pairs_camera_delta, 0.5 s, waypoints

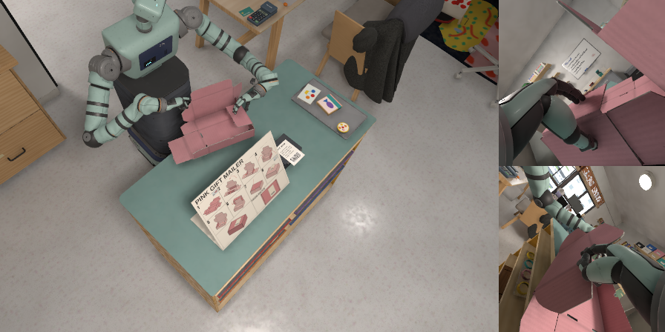R -287 -255 1599, 42 35 84, 84 -50 -21, 0, tips 28 66 79, 26 94 101, 5 33 52. L -48 -254 1621, -49 76 43, 50 -16 85, 62, tips 1 0 103, 18 -72 105, 4 -78 105. Base. Camera 2239, 5 -46 -89

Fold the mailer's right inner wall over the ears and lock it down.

R: position x=+3 y=+3 z=+4 rotation rx=+0.2 ry=-0.5 rz=+0.8 thumb thumb_x=+0 thumb_y=+0 thumb_z=+1 index index_x=-8 index_y=-1 index_z=+1 middle middle_x=-1 middle_y=+2 middle_z=+5 | L: position x=+39 y=-17 z=+2 rotation rx=+1.4 ry=-1.9 rz=-5.0 grip=-14 thumb thumb_x=+12 thumb_y=-8 thumb_z=+2 index index_x=+0 index_y=+1 index_z=+0 middle middle_x=+0 middle_y=+5 middle_z=+0 | base forward=+0 left=+0 turn_left=+0.0
